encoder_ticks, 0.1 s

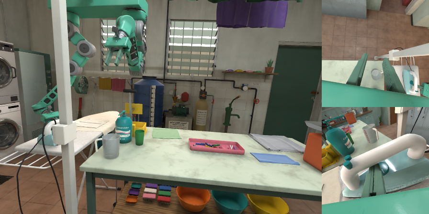R joints 71 -47 69 22 79 -135 72, 113 -222 133, 18 90 -39, 98 -19 0, 0. L joints 9 -67 63 132 48 -119 -151, 321 254 535, 52 -5 -85, -10 -99 0, 40. Torso joints 626. Base. Camera 990 616 488, -97 -18 -18, -19 98 5
2856,1519,2836,2295,2949,511,2866,0,2152,1285,2761,3549,2599,690,327,40,626,0,0,2048

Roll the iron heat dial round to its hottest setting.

2875,1565,2837,2260,2957,479,2883,15,2151,1285,2760,3549,2598,692,327,40,627,0,0,2048
